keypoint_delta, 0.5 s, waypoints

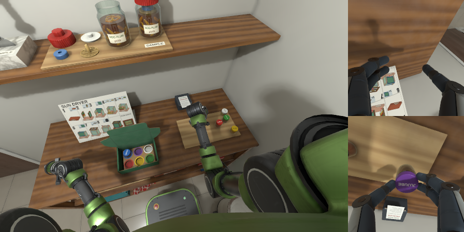R 153 791 485, -7 99 12, -83 1 -56, 38, tips 0 -28 145, 12 28 146, -12 28 146. L -631 800 210, -45 82 35, -89 -38 -25, 66, tips 0 42 145, 12 -41 147, -12 -41 147. Base. Camera 939, 0 83 56, 100 0 0

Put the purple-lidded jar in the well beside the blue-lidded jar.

R331500392480500493511500500t500509498i500492499m500492498 L500500500496498499504502501t500500500i500500500m500500500 B500500500
